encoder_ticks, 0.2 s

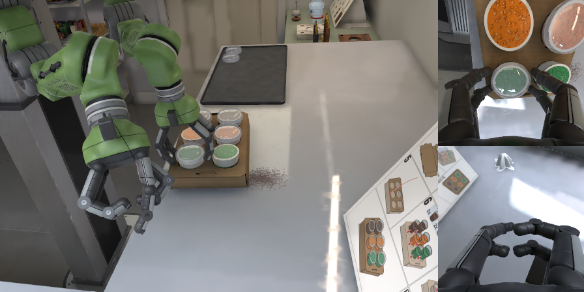R joints 36 -31 51 93 139 84 -91, 411 -530 180, 35 -61 -71, -87 -50 0, 0, tips 0 0 147, 18 11 108, -18 11 108, -18 -11 108. L joints -55 19 19 62 134 120 19, 390 -206 66, 11 1 -99, 99 9 11, 66, tips 18 41 147, 18 -41 147, -18 -41 147, -18 40 147. Torso joints 832. Base. Camera 618 -856 545, -20 80 -56, 98 17 -9
2462,1690,2626,3103,3624,2999,1014,0,0,0,147,18,11,108,-18,11,108,-18,-11,108,1420,2265,2263,2755,3568,3412,2261,66,18,41,147,18,-41,147,-18,-41,147,-18,40,147,832,0,0,2048

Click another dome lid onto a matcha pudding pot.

2461,1688,2627,3105,3624,2999,1015,0,0,0,147,18,11,109,-18,11,108,-18,-11,108,1430,2270,2268,2750,3578,3431,2242,66,18,41,147,18,-41,147,-18,-42,147,-18,41,147,832,0,0,2048
